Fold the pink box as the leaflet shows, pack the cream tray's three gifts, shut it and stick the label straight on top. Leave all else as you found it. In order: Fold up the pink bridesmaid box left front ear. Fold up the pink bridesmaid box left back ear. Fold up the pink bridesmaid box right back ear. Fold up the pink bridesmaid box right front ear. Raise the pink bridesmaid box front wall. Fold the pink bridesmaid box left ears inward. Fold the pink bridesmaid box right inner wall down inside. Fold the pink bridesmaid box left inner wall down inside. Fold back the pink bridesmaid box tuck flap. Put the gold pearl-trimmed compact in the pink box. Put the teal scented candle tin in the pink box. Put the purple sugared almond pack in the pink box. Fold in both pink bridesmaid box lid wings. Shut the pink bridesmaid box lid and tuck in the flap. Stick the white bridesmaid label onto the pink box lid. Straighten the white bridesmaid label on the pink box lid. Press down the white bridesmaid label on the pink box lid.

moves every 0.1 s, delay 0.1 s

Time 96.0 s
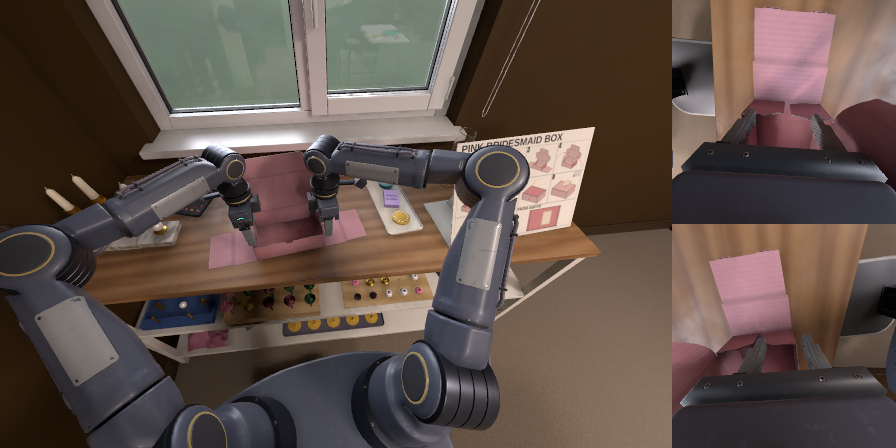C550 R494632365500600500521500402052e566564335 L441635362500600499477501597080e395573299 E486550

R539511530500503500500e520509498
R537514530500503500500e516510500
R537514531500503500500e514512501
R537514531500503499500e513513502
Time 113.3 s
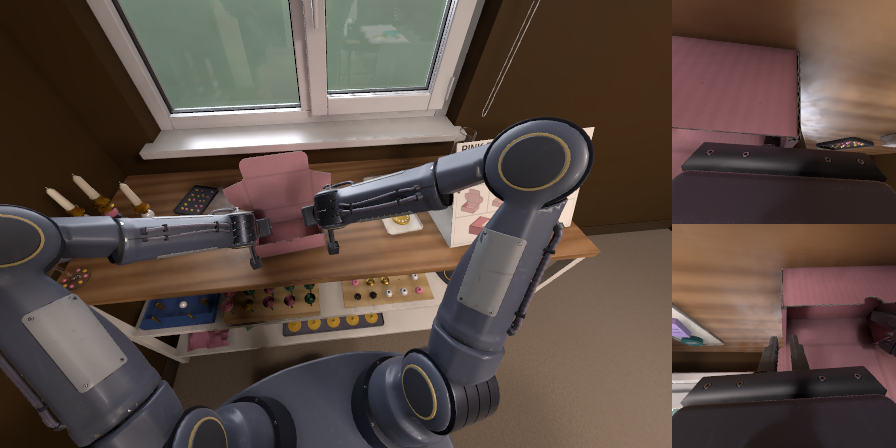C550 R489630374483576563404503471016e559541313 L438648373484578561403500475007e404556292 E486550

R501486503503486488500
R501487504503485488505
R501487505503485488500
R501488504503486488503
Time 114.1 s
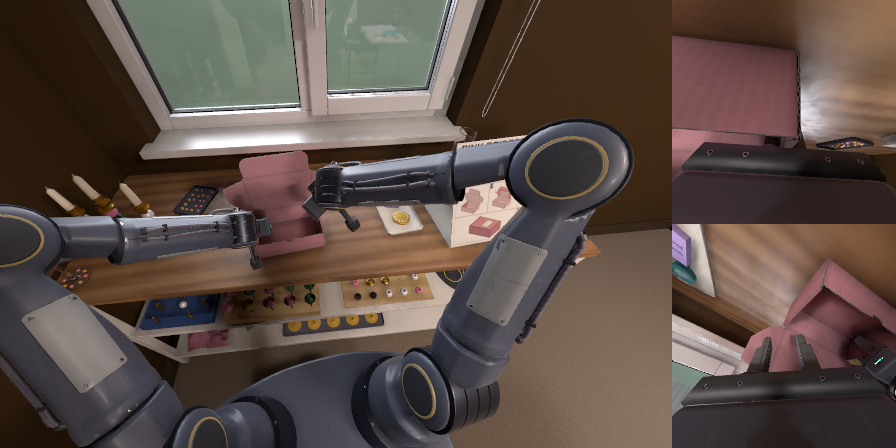C550 R490617376484576563433538436035e562538308 L438648373484578560403500475007e404556292 E486550

R501488504503485488500
R501488504503485488504
R501487504503485488500 L500508502503499501500
R500488504503486489504
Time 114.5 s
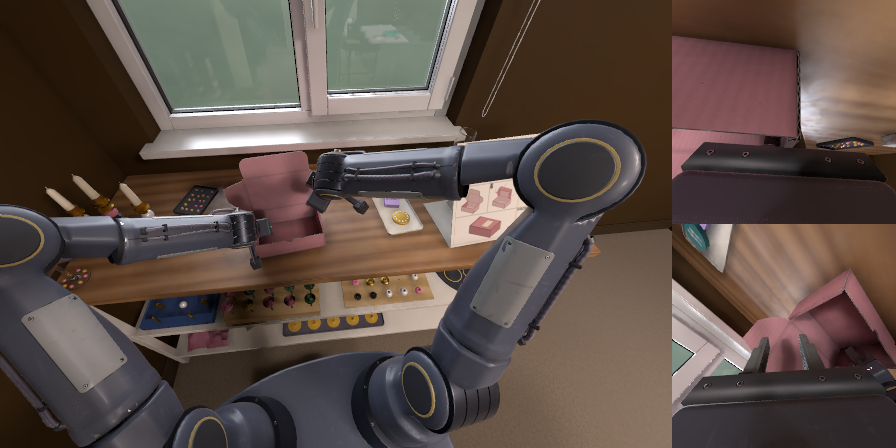C550 R490612378484577562456551426042e563538307 L438648373484578560403500475007e404556292 E486550

R501487504504486489500
R501488504504486488503e504502501
R501487504503485488500
R501488505503485488504
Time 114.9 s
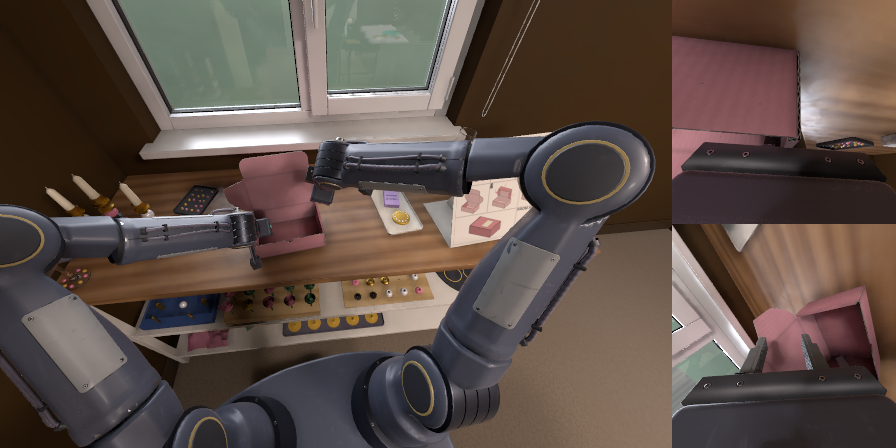C550 R490607380483576563481560422049e565538306 L438648373484578560403500475007e404555292 E486550

R501487504503485488500
R500488504503485488503
R501487504504485488500
R497489515503489491500
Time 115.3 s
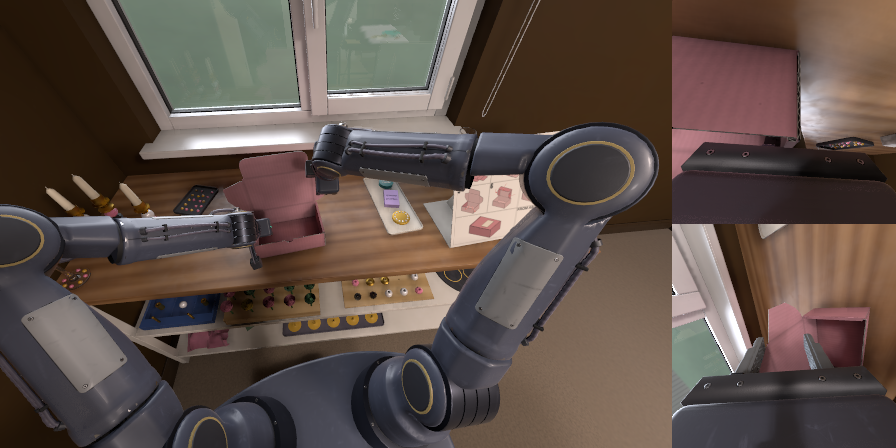C550 R491602381483577562506564423056e566538307 L438648373484578561403500475007e404556292 E486550

R490489534
R482493536
R477497516500500500500
R473499498
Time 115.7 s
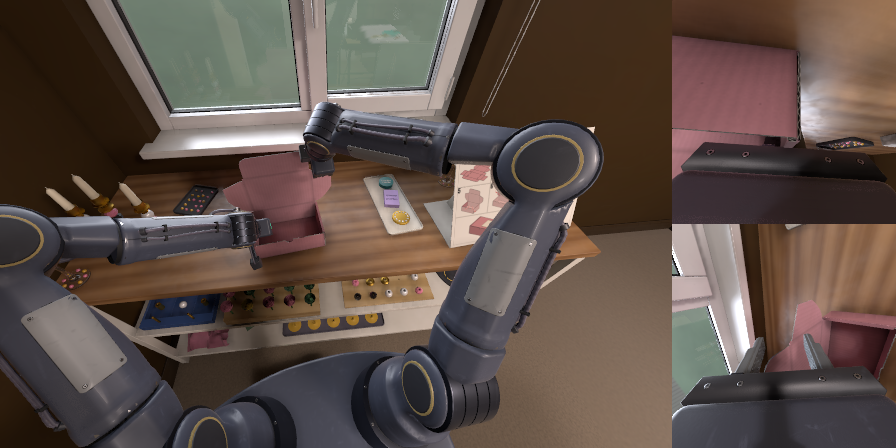C550 R487598392483577562519564426056e562542314 L438648373484578561403500475007e404555292 E486550

R471500491
R478501492502500500481
R491502494504500501500
R499504495506500502463
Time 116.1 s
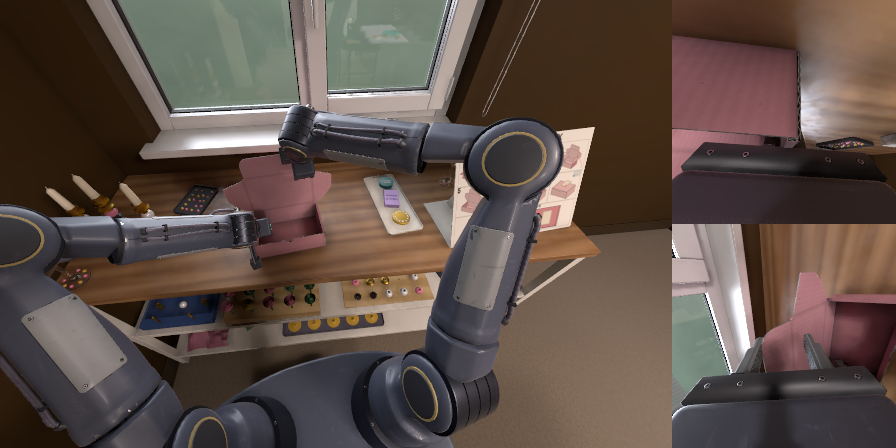C550 R475598390483575563519566427056e555543318 L439648373484578561403500475007e404555292 E486550

R502504495506500502500
R502504495506500502460
R502506495506500501460
R502507498508500502472e502499498
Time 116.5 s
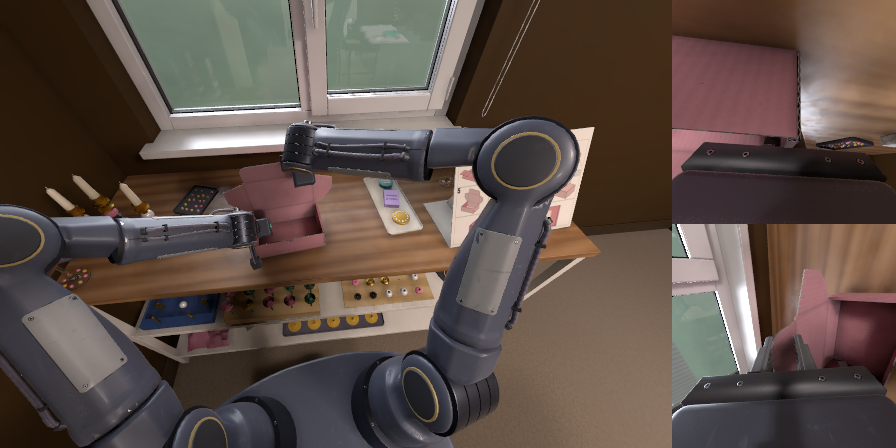C550 R476599388481569570517573433021e556541315 L438648373484578561403500475007e404556292 E486550

R500505503513500503500
R500502506516500504500
R499502506517500504500
R499502506517500504500
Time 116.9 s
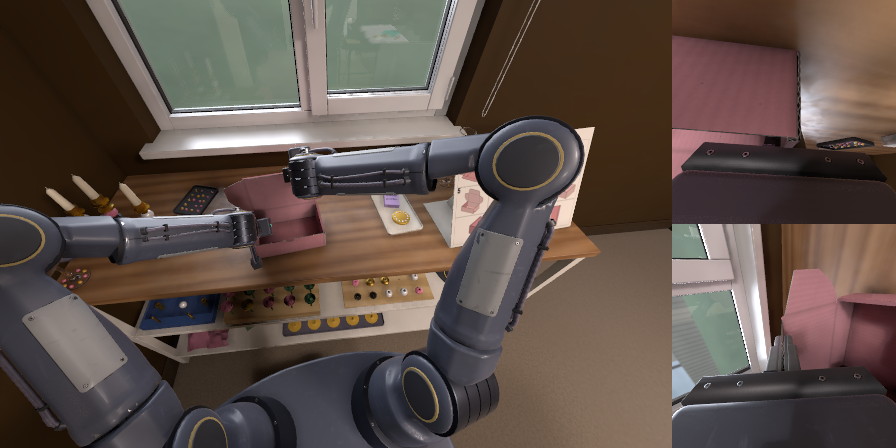C550 R476602389479557580514582445001e556541314 L439648373484578561403500475007e404556292 E486550

R499503506517500504500
R498502505514500503500
hold
hold
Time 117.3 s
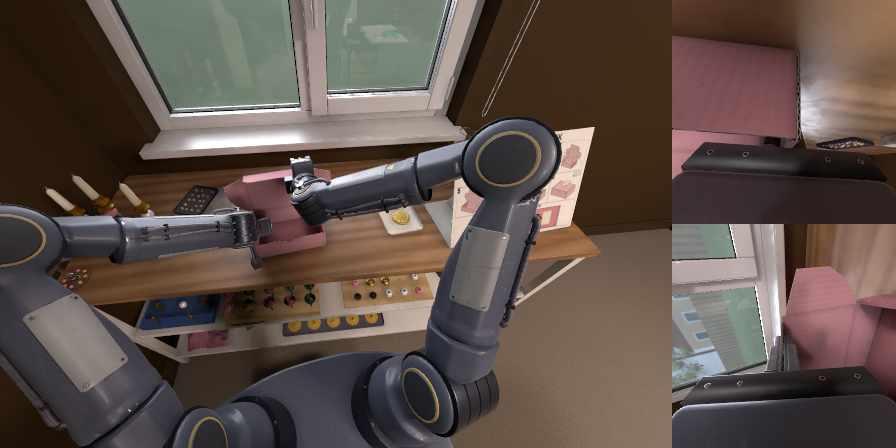C550 R475603391475535590508594466001e554542317 L439648373484578560403500475007e404556292 E486550

hold
L500500500500500500500
hold
L500499500
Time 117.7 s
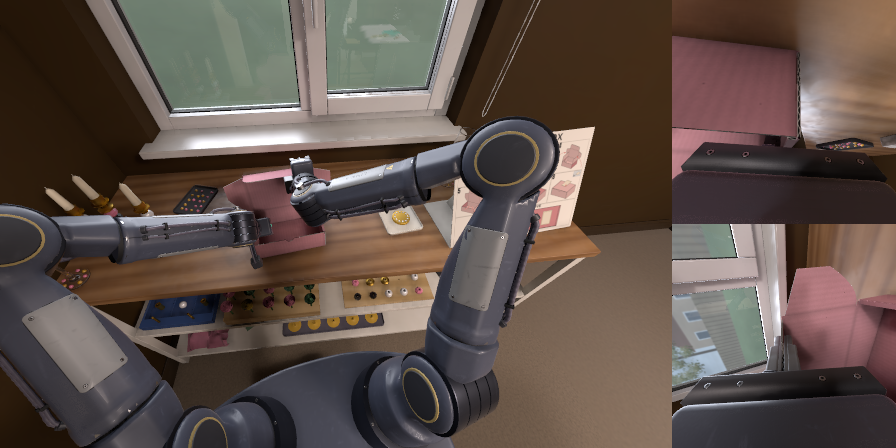C550 R475602391475534591508594467001e553542317 L439647373484579560403500474007e404555292 E486550

hold
L500499499500500500500
hold
hold
hold
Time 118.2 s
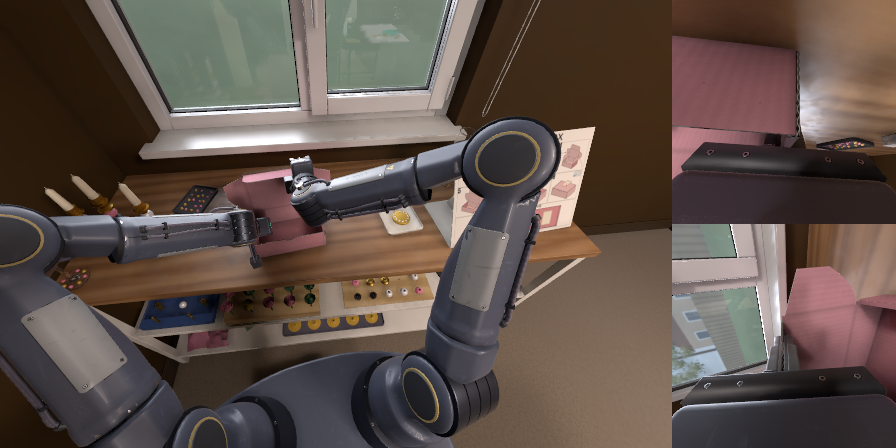C550 R475602391475534591508594467001e554542317 L439647373484579560403500475007e404555291 E486550

hold
R501501499500501500513 L500499499501500500510
L500499499501500500509
hold
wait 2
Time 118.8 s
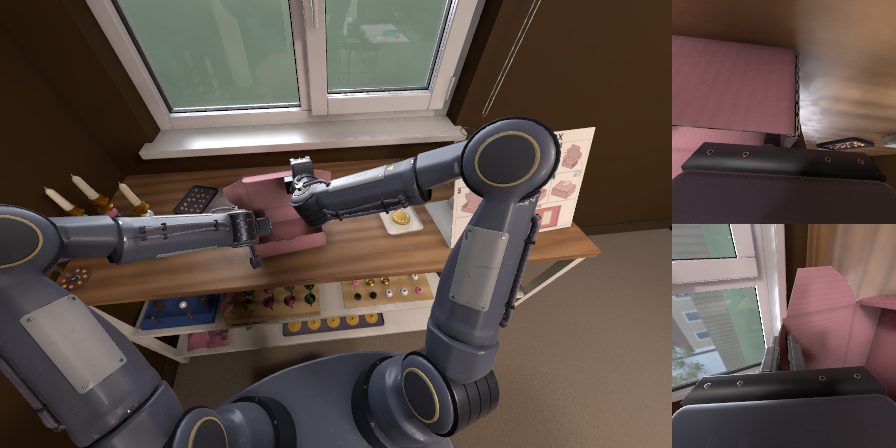C550 R475603391475534591508594467011e554542317 L439647373485579560403500475008e404555291 E486550

R500499500
R502499498496500499516 L500498500502500501500
R504498493489500497500 L500495500503499501500
R510496491486500496507 L502485491
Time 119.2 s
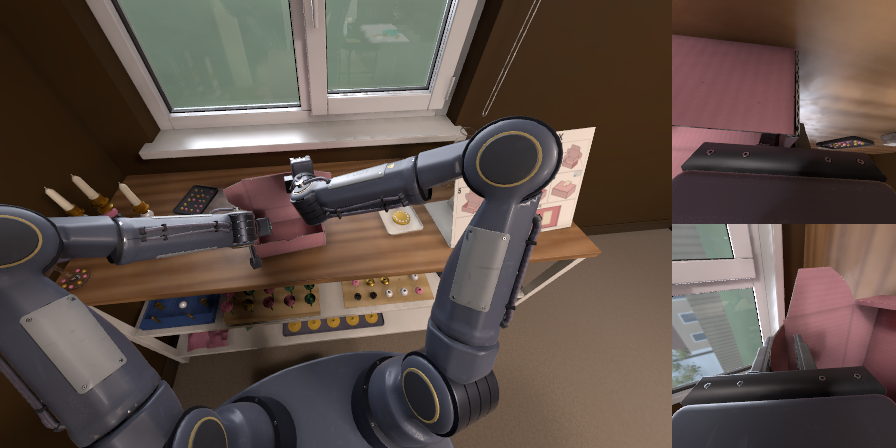C550 R476603390476539589509592462030e554542316 L439647373484578561403500475016e404555291 E486550

R518496495488500497500 L506471477
R525497499490500497505 L508462468500501501500
R527498500490500497500 L505461468498503501500
R526500498488502499506 L499466472495506503505
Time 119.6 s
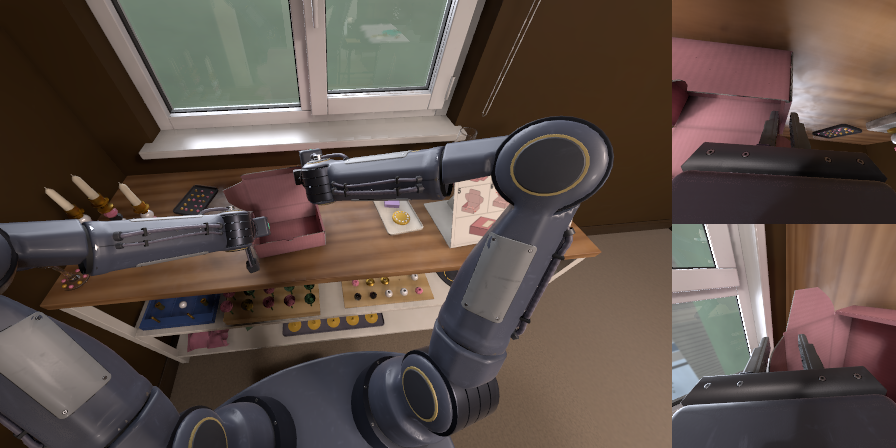C550 R483602389479555581514584447040e559538309 L441635364483577562403499475016e406547282 E486550

R526504494486505501500 L493474478492509504500
R524506491484507503506 L490481483490512505509
R525507490483508503500 L487483484488514506500
R523507490484508503506 L487484485488515506504
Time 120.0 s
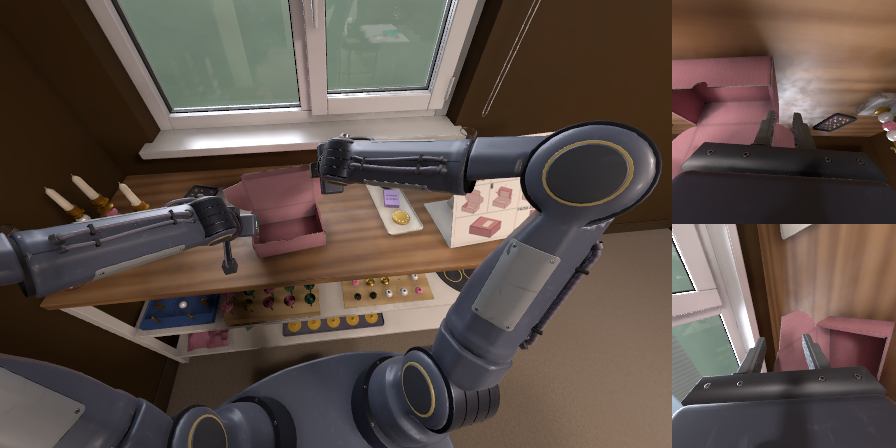C550 R494603387483570569508571430052e564537304 L437625355487583555401491489025e406540267 E486550

R521508490485510504500 L487485486488515506500
R518508491487511505500 L486487486489516506500
R516508493489512505500 L486489487490516505500
R514508495490514505503 L486491487490516505505
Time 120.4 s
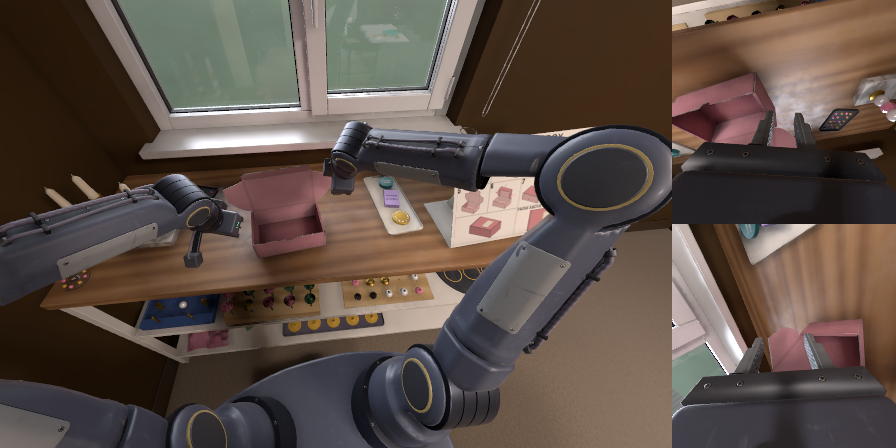C550 R502607383487582556493556417058e568537302 L432619349491590543402483514029e405538259 E486550

R513508496491515504500 L486493488490516505500e493504494
R511508496492515505500 L486494489491517504500e492504495
R510508496493515505500 L486496489491517504500
R510508497493516505500 L486496488491517504504
